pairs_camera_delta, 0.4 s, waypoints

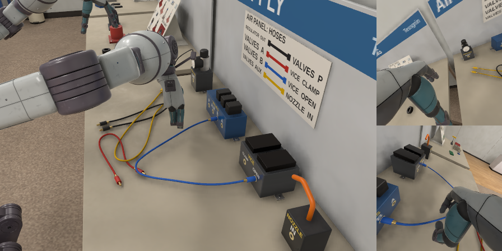R -31 -15 1097, 11 73 68, 7 67 -74, 14, tips 24 35 134, 26 83 135, 9 55 92. L -377 -421 1331, 2 83 56, -80 35 -49, 119, tips 21 14 152, 30 -130 154, 6 -130 154. Base. Camera 678, -1 -83 -56

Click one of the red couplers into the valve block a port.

R: position x=-96 y=+57 z=-81 rotation rx=-4.9 ry=+21.1 rz=+13.0 grip=+1 thumb thumb_x=+0 thumb_y=+0 thumb_z=+0 index index_x=+0 index_y=+0 index_z=+0 middle middle_x=+0 middle_y=+0 middle_z=-1 | L: position x=+0 y=+0 z=+0 rotation rx=+0.1 ry=+0.0 rz=+0.0 | base forward=+0 left=+0 turn_left=+0.0
